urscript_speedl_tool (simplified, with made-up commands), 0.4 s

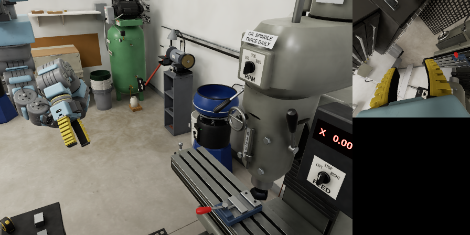R -301 456 677, 43 72 -54, 16 53 83, 62. Base. Camera 1869, 0 47 88, 100 -1 0

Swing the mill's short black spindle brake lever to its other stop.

speedl(in_tool([-0.043, -0.052, -0.072, 0.00, 0.00, 0.00]), a=5)
rq_move(83)
set_base([0.000, 0.000, 0.000])
